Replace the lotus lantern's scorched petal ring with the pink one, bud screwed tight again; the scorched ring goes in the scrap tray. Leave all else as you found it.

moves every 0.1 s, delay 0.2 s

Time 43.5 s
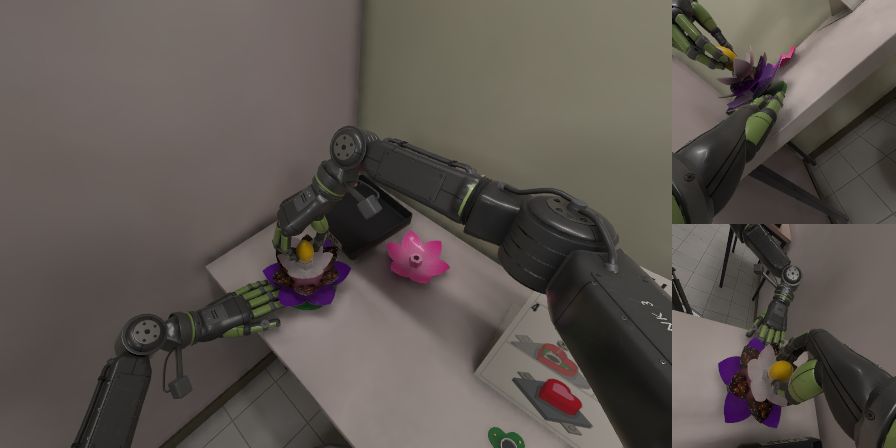C549 R486625345500600500410500457028t515525624i524567625m506568625r490543556l478542551e558569306 L457667323528594518423533446030t556396574i527356596m505347602r483355597l460377585e427626230 E507549

R501499497500491500500t499498500i501505500m500505500
R501500498500504499500t500496499i500508500m500507500r500498502l500499502
R501500499500516499500t500496499r500499504l500499503
R502500500500528499500t500497500i499504500r501497505l501498506e542505502
R503500500500539499500r500499506l501499504
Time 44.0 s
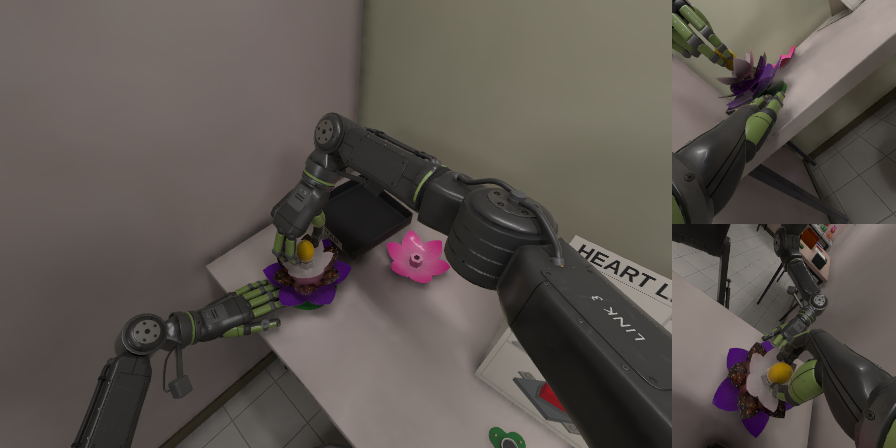C549 R485624344499600500427500432038t515519624i525572625m506572625r490543556l478542551e546567306 L457666323528594518423533446030t556396574i527356596m505347602r483355597l460377585e428626230 E507549

R502500499500544500500t500500501m501501501r500500504 Lm498520517
R501500499500543501500t500501500r500500504l500500502e543493496
R501500500500541501500r500500502
R500499500500539500500t500501500r500500502l500500502 Lm499519516
R500499500500536500500e513490499
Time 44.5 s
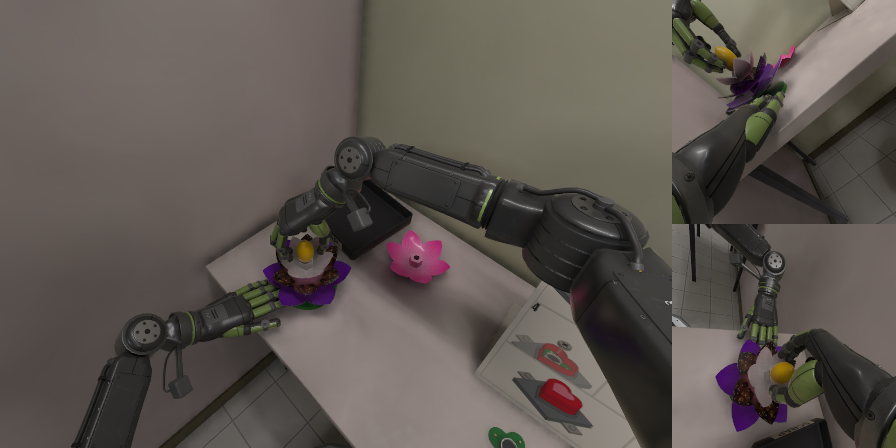C549 R485625344501600500400501494044t515517624i524576625m506576626r490541563l478540557e570568305 L457666323528594518423533446029t556396574i527356596m504347602r483355597l460377585e427626230 E507549

R500499499500535501500r500500501e507509497
R500500499500538500500e503528493
R501500501501541500500l501499501e494531494
R501500502501545500500
R500499501501548500500
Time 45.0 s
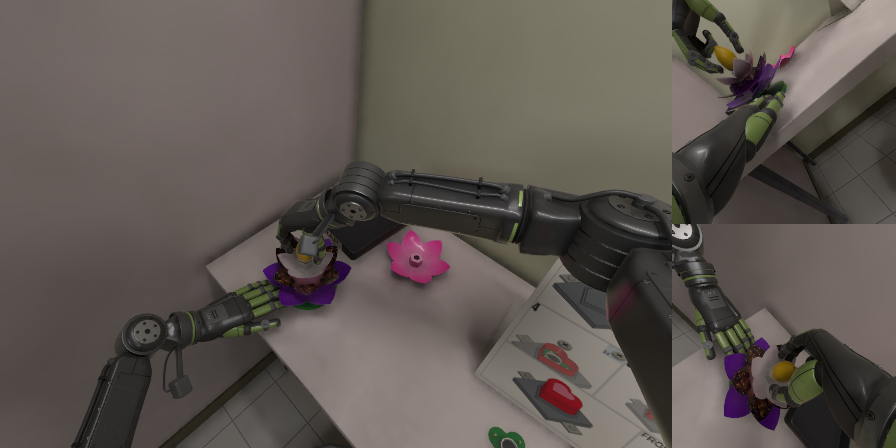C549 R485625344500600499424501565043t515518624i524576625m507576626r490540566l478540559e576572303 L457667323528595517423533446030t556396574i527356596m504347602r483355597l460377585e427626230 E507549

R500499501501550500500
R501500500500550499500
R501499500500550499500e455502502
R501499500500550499500e453492503 L500508498m500519517
R501499500500551499500e451487502
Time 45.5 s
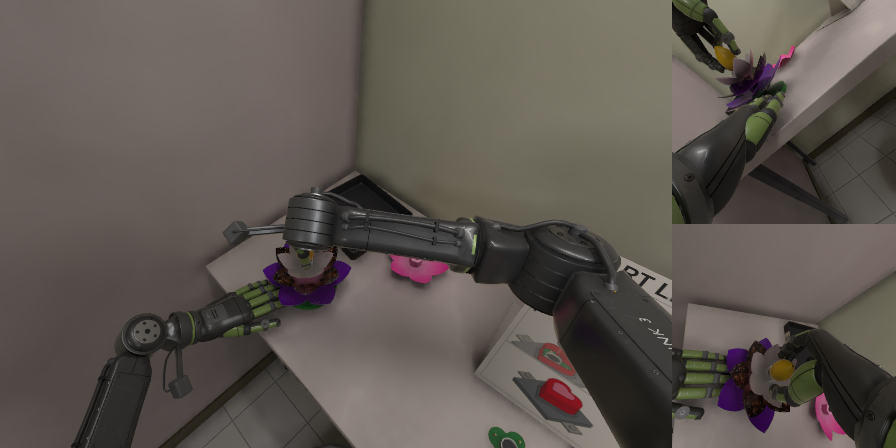C549 R485625344499600500495500600043t515518624i524576625m507576626r490540566l479539559e564578303 L457666323528595517423533446030t556396574i527356596m504347602r483355597l460377585e427626230 E507549

R501500499500549499500t500504500i500496500m500496500e453486499
R501499499500541499500t500505500i500495500m500494500e460487497
R501498500500530499500t500505500i500495500m500494500e469486497
R502499500500517500500t500504500i500495500m500494500
R501499499500506500500t500504500i500500499 Lm499520518
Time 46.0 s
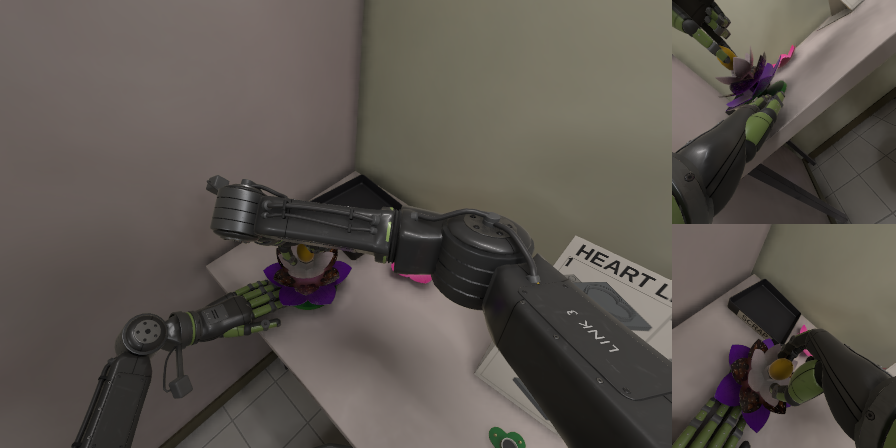C549 R486625344500600500574500567038t515520624i524573625m507573626r490540566l479539559e540572303 L457667323528595517423533446030t556396574i527356596m505346601r483355597l460377585e428626230 E507549

Rt500501500i500498500m500498499
Rt501512497i499493498m499493497r500500499l500500499
Rt502521493i498488497m499488495r500500497l500500497
R500499500500492500500t502522493i498487497m499488495l501500497
R500499500500481500500t502523492i498486496m500487495r500500497 Lm498520517
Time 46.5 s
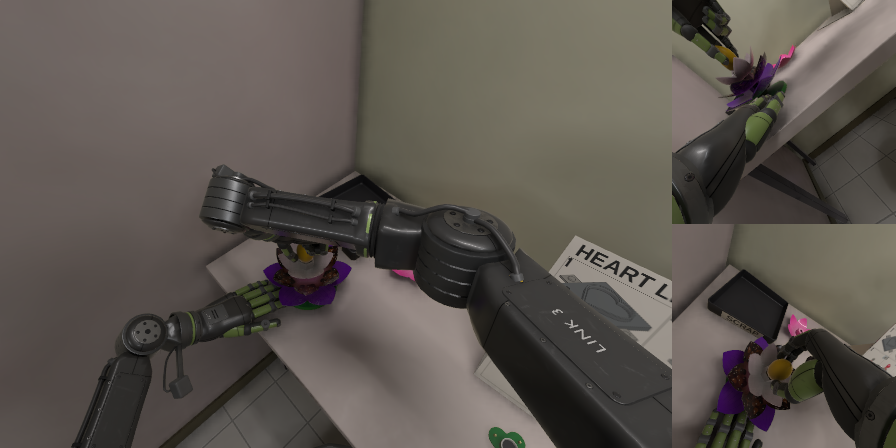C549 R486625344500600500584500555029t515526624i524570625m506569625r490540565l479539559e536571303 L457667323528594518423533446030t556396574i527356596m505346602r483355597l460377585e428626230 E507549

R501499500499468501500t502523492i498485496r500500497l501501498e531494508
R501499500499457501500l500500498
R500499500499452500500r500500497l500500498e544499505
R500499500499451500500t501521493i499486497r500500497l500500498e545512499
R500499499500451501500
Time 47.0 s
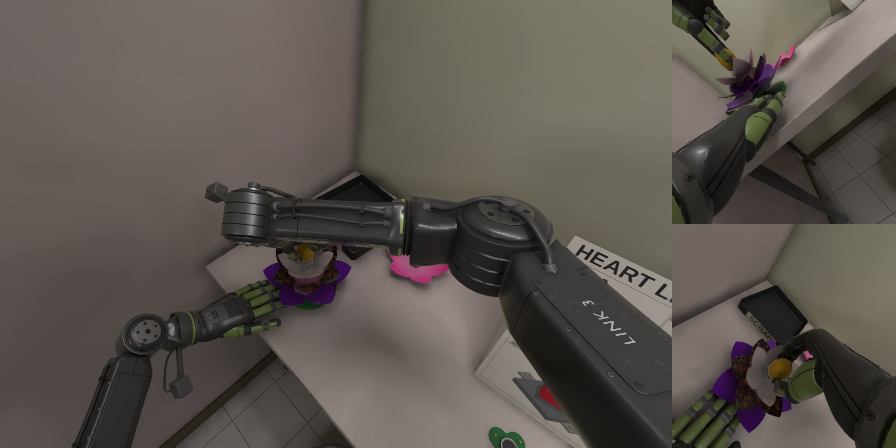C549 R486625344500600500551500586027t516527624i523570625m506568625r490540561l479540555e548569306 L457667323528594518423533446030t556396574i527356596m504347602r483355597l460377585e428626230 E507549

R500500499500451501500t501519494i499487497m500489496r500501497l500501498
R499500499499451500500t501517495i498488497m500490496
R499500499499450500500t501516496i498489498m500490497e529488498 Lm500519517
R500500498499455501500t502515496i498490498m500491497r499501499l500501499
R500500498499461501500i499491498
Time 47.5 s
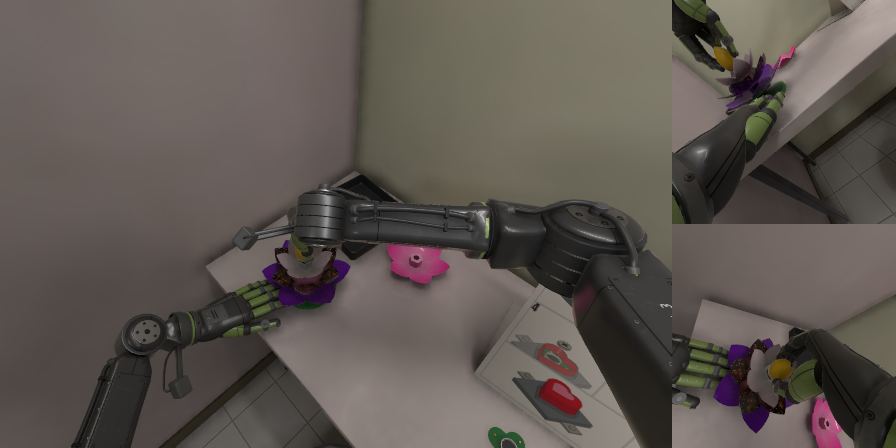C549 R486625344501600500462500593027t514527624i524570625m506568625r490541557l479540552e570570305 L457667323528594518423533446030t556396574i527356596m504347602r483355597l460377585e427626230 E507549

R500501499499463500500t503515496i499492498m500492498r499501499l500501499
R500501499499463500500t503514496r500502499
R499500498498465500500m500493498
R499500498498464500500
R499500498499461500500
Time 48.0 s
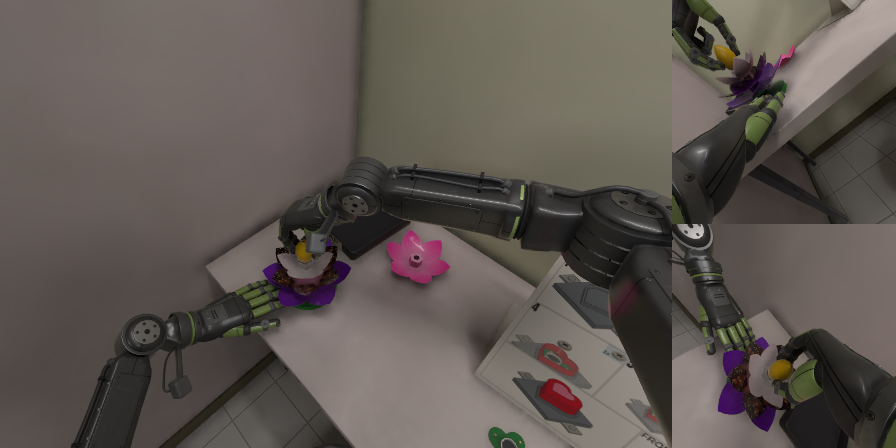C549 R486624344500600501408500540027t514526624i524569625m506568625r490542556l478542551e577565304 L457667323528594518423533446030t556396574i527356596m505346602r483355597l460377585e427626230 E507549

R499500497499459500500t503518495i499492498m500493497
R499500497498455500500
R499500497498453500500t502515496i499493498m500494498e444493505 Lm498520517
R499499497498459500500t500506499i500498500m500498500
R499498497499470500500t500499500i500501500m500501500
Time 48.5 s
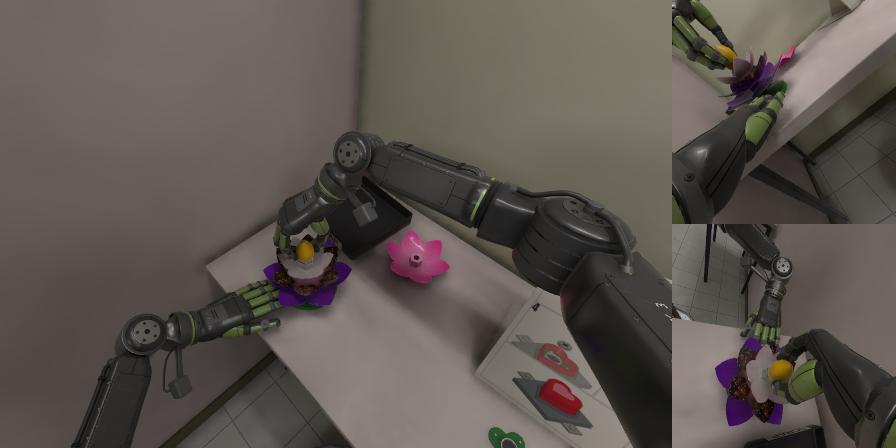C549 R486625345500600501405501468027t515525624i524568625m506567625r490543556l478542551e563570306 L457667323528594518423533446030t556396574i527356596m505346602r483355597l460377585e427626230 E507549

R500498496499483500500t500497500i500504500m500504500 Lm498520517
R500499497499495499500t500496500i500506500m500506500
R501499498499509499500t500496499i500506500m500508500r500499502l500499501
R501499499500520499500t500496500r500498506l501498505
R502500500500532500500r500498504l500499504e547506502
